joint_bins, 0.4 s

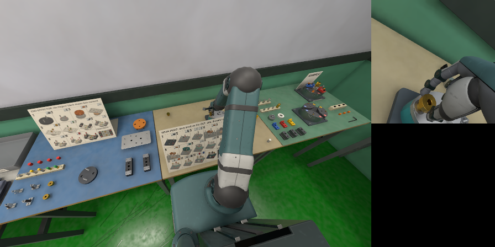R joints 19 41 109 -7 0, 611 -172 95, 0 0 -100, 95 -33 0, 1, tips 1 36 125, 29 60 126, 6 45 71. Torso joints 694. Base. Camera 13 158 818, 59 -12 -80, -20 -98 0

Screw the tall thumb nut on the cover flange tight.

128 128 128 128 128 0 130 129 125 125 129 127 128 128 128 128 128 128 128
